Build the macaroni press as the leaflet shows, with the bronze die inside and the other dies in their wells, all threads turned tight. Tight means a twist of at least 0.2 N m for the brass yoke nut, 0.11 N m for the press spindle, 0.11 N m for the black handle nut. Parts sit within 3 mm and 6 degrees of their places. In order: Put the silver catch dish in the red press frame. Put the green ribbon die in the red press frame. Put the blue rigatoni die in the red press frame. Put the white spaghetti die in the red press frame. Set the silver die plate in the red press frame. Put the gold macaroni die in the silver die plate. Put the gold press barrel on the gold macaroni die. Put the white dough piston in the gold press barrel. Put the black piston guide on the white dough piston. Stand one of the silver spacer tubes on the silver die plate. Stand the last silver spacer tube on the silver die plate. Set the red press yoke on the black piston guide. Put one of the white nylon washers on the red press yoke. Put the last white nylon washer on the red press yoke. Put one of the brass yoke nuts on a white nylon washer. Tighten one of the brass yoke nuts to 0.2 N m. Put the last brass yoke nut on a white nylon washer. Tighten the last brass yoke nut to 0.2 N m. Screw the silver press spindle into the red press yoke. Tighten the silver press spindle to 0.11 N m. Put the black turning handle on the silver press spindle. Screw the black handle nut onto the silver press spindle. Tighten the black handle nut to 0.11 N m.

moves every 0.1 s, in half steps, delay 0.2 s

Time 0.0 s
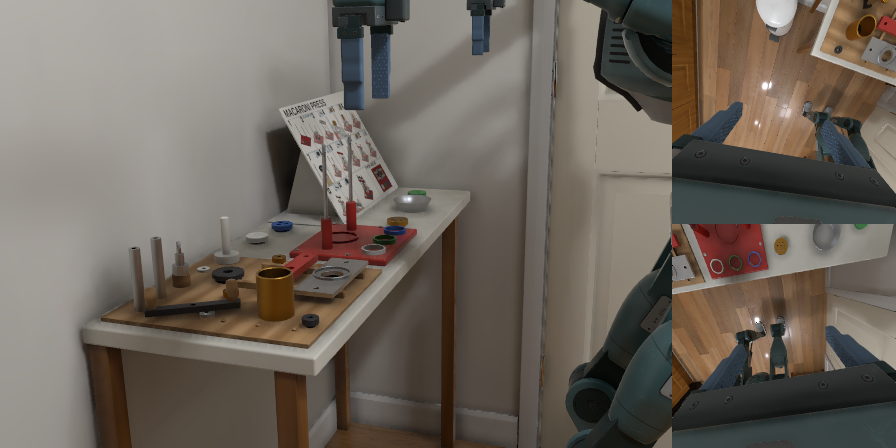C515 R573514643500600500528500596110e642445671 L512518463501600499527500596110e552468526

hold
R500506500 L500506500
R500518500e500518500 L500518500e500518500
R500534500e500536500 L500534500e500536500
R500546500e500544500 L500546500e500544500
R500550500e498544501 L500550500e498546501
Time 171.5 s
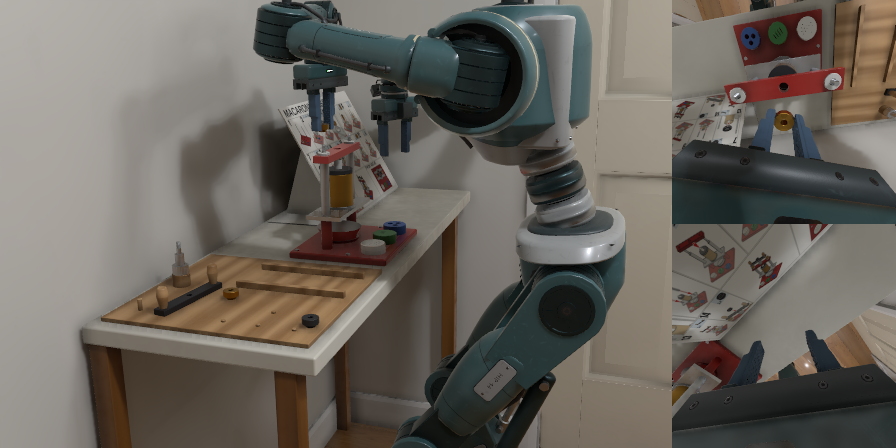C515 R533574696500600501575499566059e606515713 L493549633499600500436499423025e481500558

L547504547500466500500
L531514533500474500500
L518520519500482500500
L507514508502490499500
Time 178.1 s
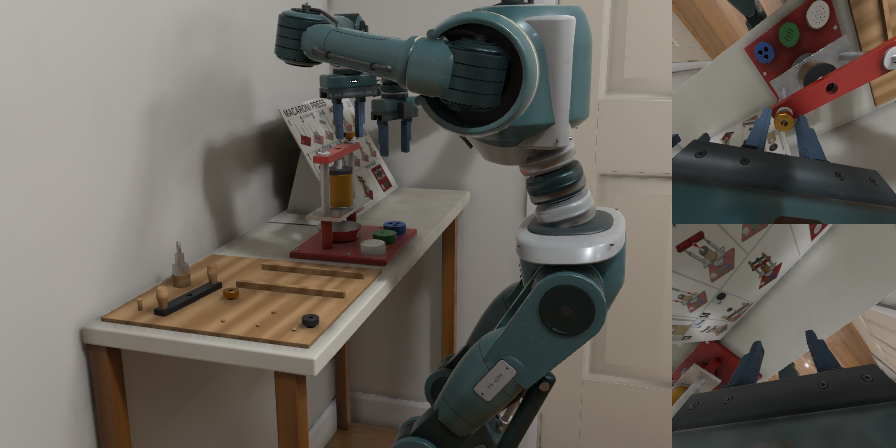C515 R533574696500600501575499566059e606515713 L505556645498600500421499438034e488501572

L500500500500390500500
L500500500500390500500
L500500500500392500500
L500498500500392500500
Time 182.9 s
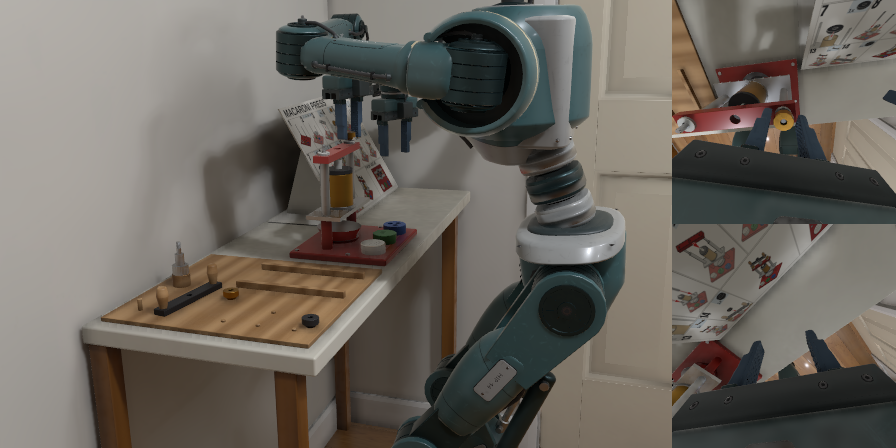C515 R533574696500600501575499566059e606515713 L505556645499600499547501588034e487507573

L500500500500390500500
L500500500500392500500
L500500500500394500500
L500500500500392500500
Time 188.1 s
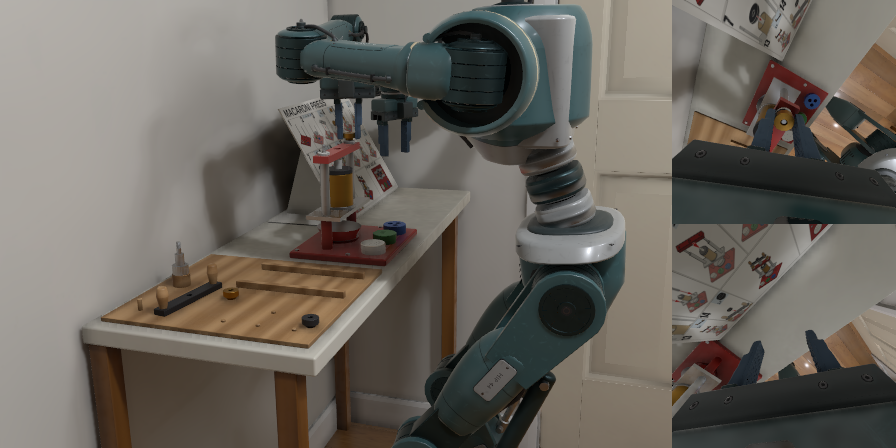C515 R533574696500600501575499566059e606515713 L505556645499600500600501490025e487509573

L500500500500452500510
L500500500500406500509
L500500500500392500500
L500500500500392500500
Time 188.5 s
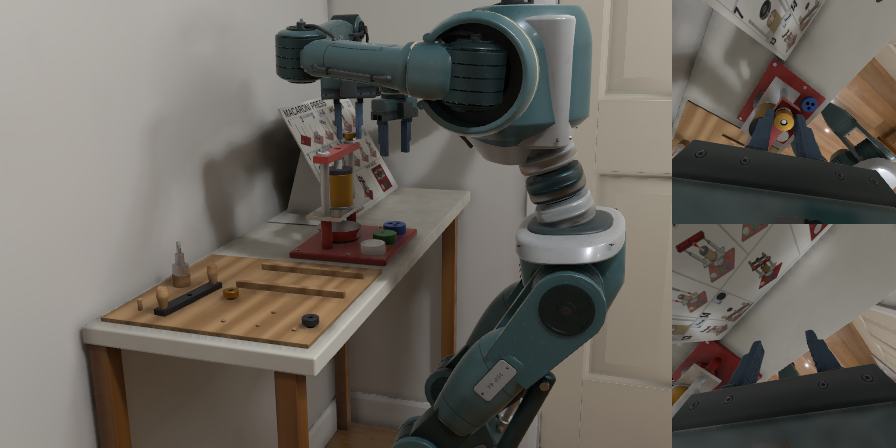C515 R533574696500600501575499566059e606515713 L505556645499600500597501525035e487509573

L500500500500392500500
L500500500500390500500
L500500500500392500500
L500500500500390500500
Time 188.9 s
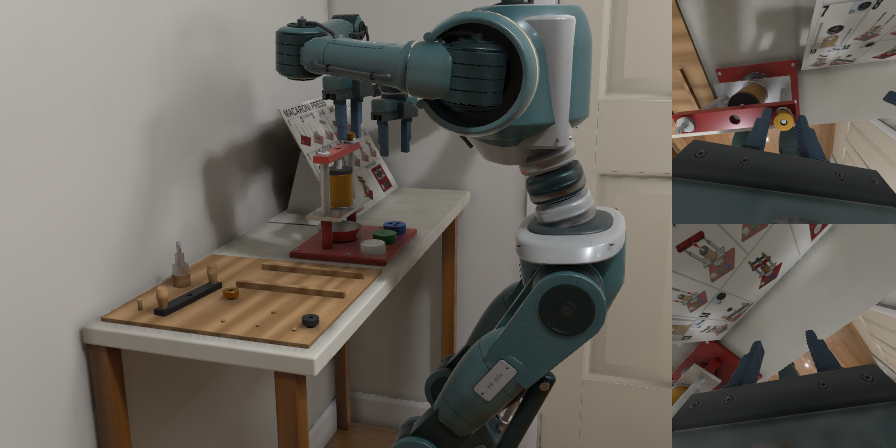C515 R533574696500600501575499566059e606515713 L505556645499600500547501588034e487507572

L500500500500392500500
L500500500500392500500
L500500500500390500500
L500500500500392500500
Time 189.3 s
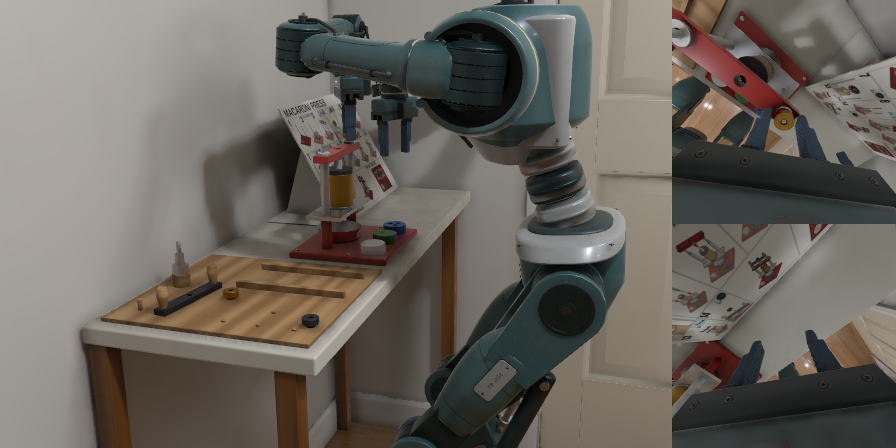C515 R533574696500600501575499566059e606515713 L505556645499600500465500594034e487506572

L500500500502392499500
L500500500502390499500
L500500500500390500500
L500500500500392500500
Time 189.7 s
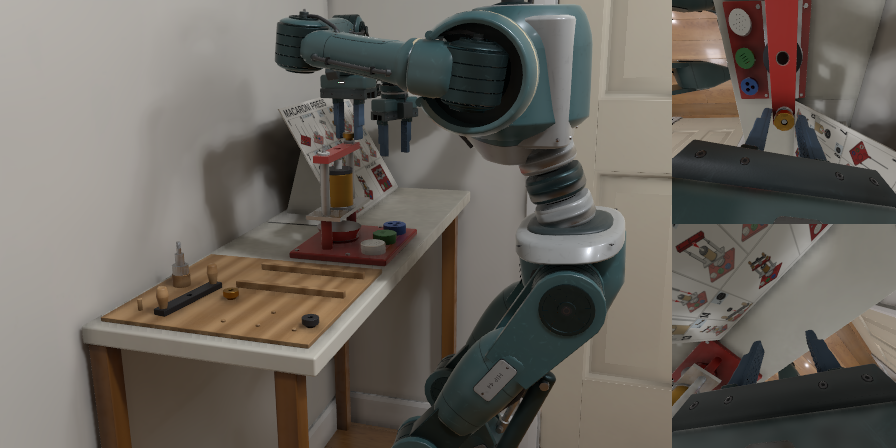C515 R533574696500600501575499566059e606515713 L505556645499600500407499537034e487504572

L500500500500390500500
L500500500500392500500
L500500500500392500500e501500502
L500500500500390500500
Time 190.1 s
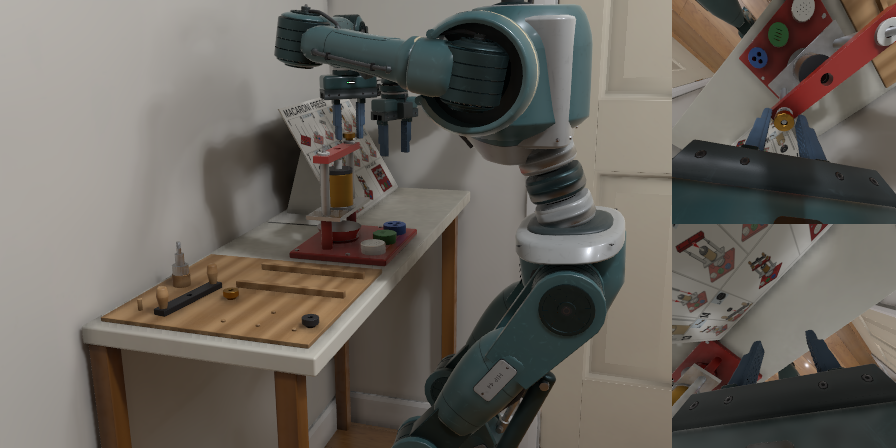C515 R533574696500600501575499566059e606515713 L505556645499600500406499466034e487503572

L500500500500390500500
L500500500500392500500
L500500500500392500500
L500500500500390500500
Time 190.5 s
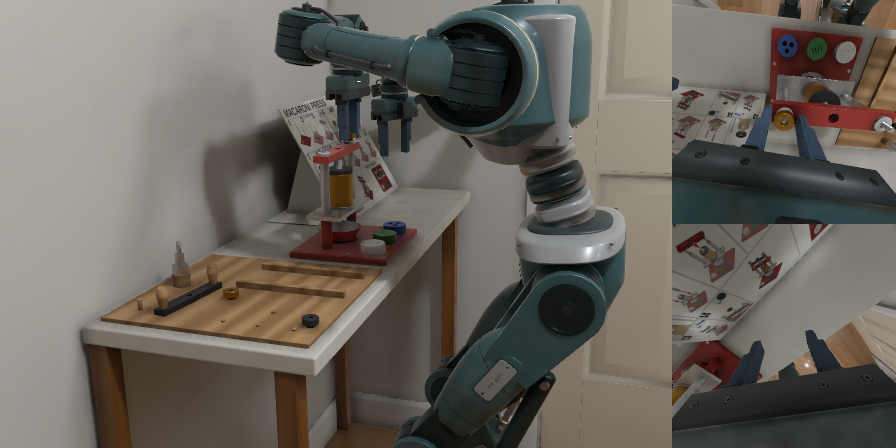C515 R533574696500600501575499566059e606515713 L505556645498600500472499404034e488501572

L500500500500392500500
L500500500500390500500
L500500500500390500500
L500500500500406500483
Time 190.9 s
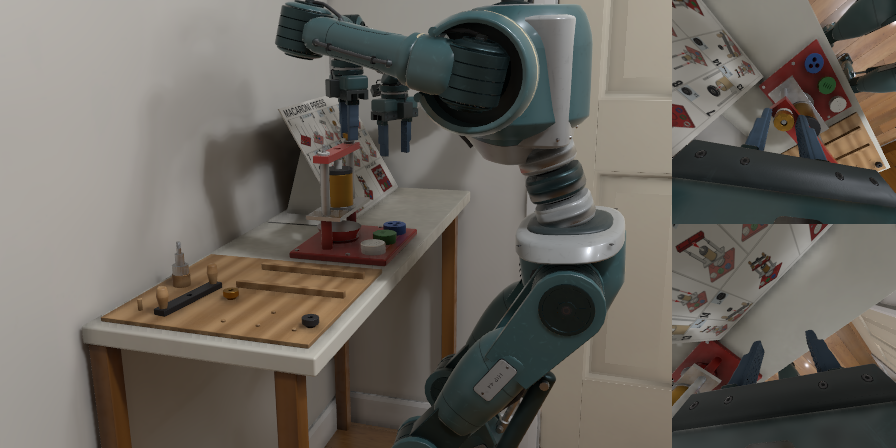C515 R533574696500600501575499566059e606515713 L505556645498600499552500415034e489498572

L500500500500486500500
L500500500500566500500
L500500500500602500500
L500500500500608500500
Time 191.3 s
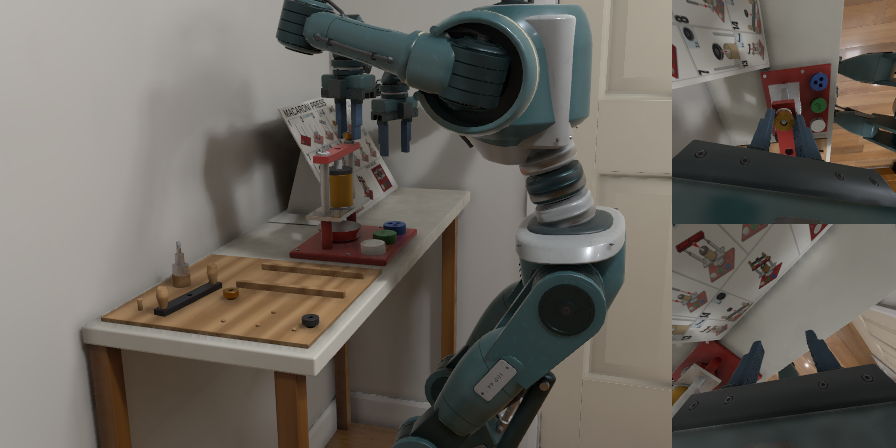C515 R533574696500600501575499566059e606515713 L505556645498600499564501423026e489498572

L500500500500610500500
L500500500500610500500
L500500500500610500500
L500500500500608500500
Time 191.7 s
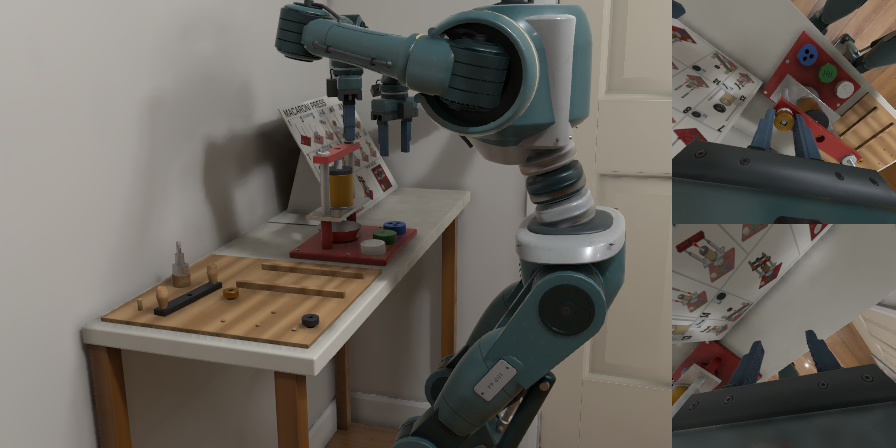C515 R533574696500600501575499566059e606515713 L505556645498600500486500401026e488501572

L500500500500608500500
L500500500500610500500
L500500500500608500500
L500500500500610500500
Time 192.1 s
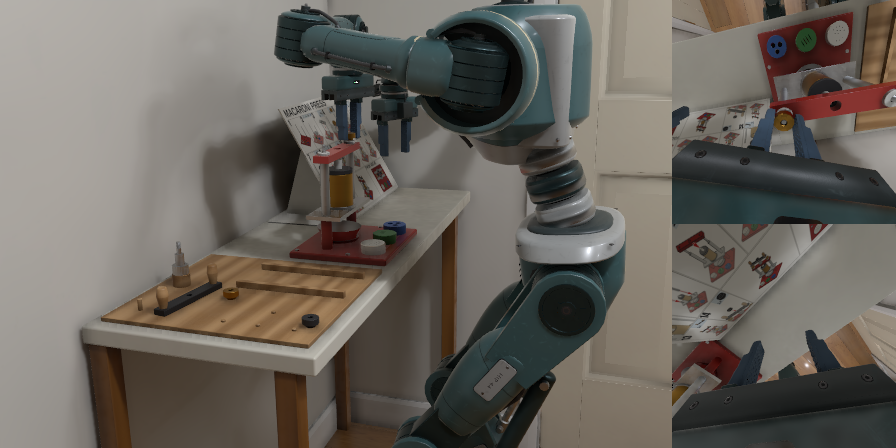C515 R533574696500600501575499566059e606515713 L505556645499600500418499443026e487503572

L501500502500610500500
L501500502500610500500
L501500502500610500500
L500500500500610500500
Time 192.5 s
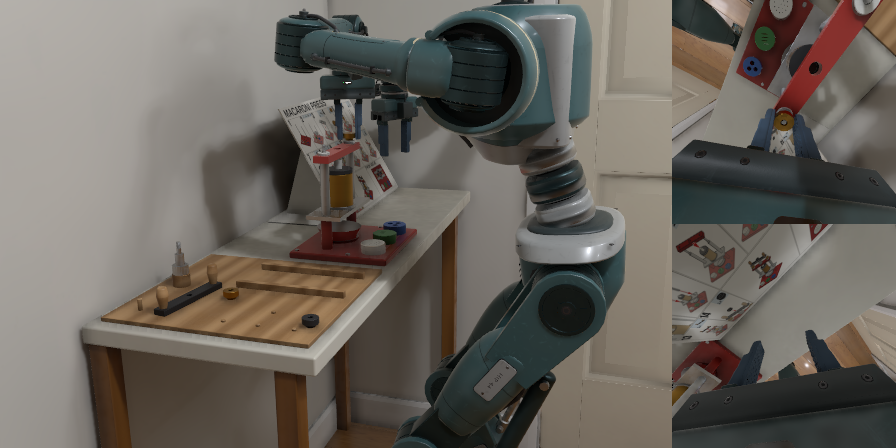C515 R533574696500600501575499566059e606515713 L505556645499600500403499523026e487505572

L500500500500608500500
L503500501500610500500
L503500501500610500500
L503500501500608500500
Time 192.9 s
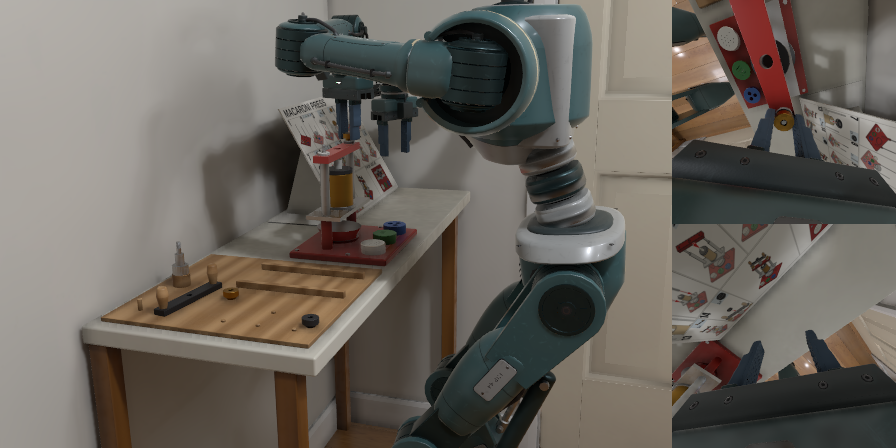C515 R533574696500600501575499566059e606515713 L505556645499600499453500588026e487507572

L502500499500610500500
L502500499500610500500
L502500499500610500500
L502500499500610500500
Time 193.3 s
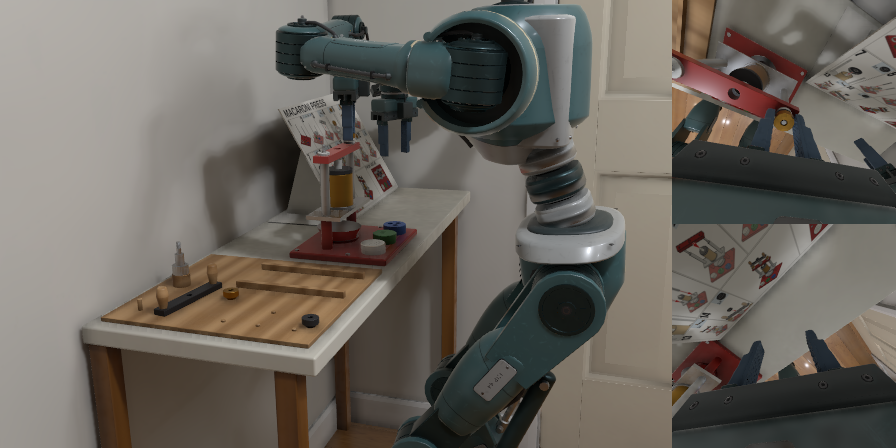C515 R533574696500600501575499566059e606515713 L505556645499600499533501594026e487508573

L502500499500610500500
L502500499499608498500
L502500499499610498500
L502500499500602500500
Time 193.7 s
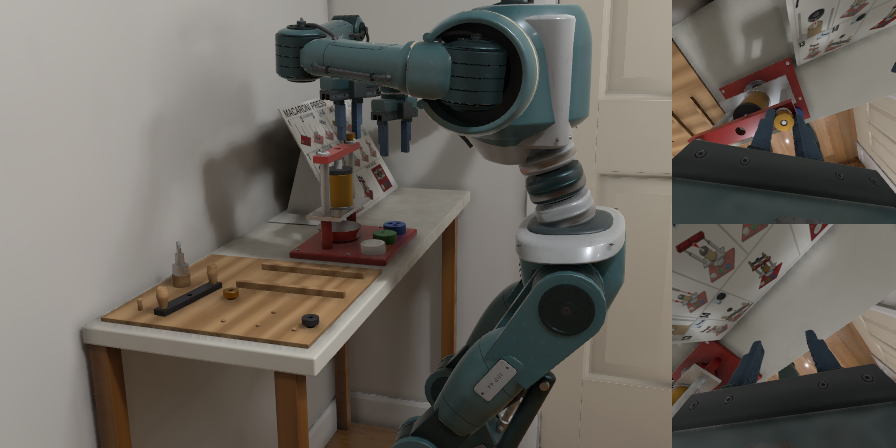C515 R533574696500600501575499566059e606515713 L505556645499600499592501539026e487509573

L502500499500562500500
L502500499500522500500
hold
hold
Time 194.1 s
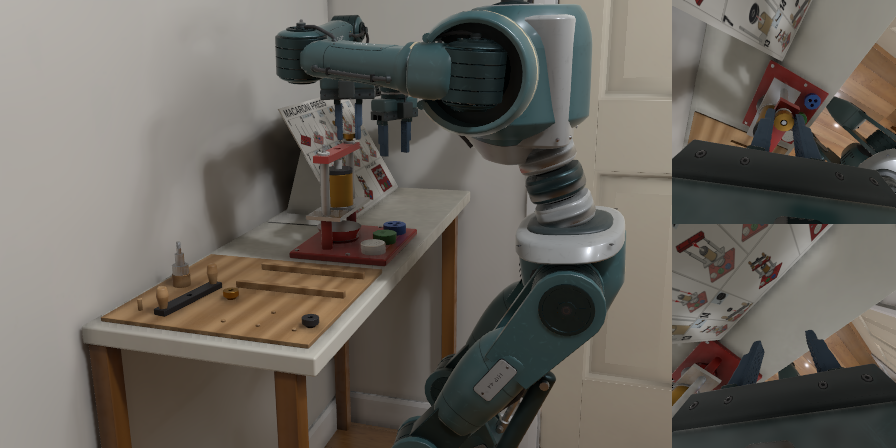C515 R533574696500600501575499566059e606515713 L505556645499600499600501491026e487509573

L502500499500454500510
L502500499500406500509
L500500500500390500500
L498500501500390500500
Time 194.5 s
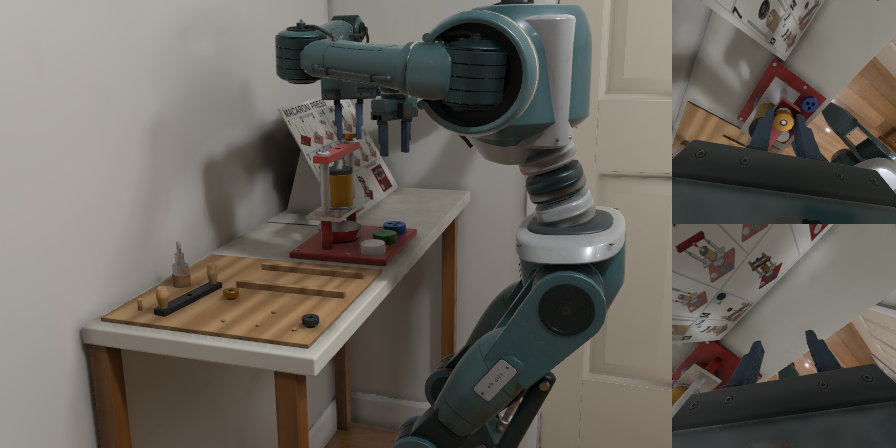C515 R533574696500600501575499566059e606515713 L506556645499600499597501524035e487509573

L498500501500390500500
L500500500500392500500
L500500500500390500500
L500500500500390500500
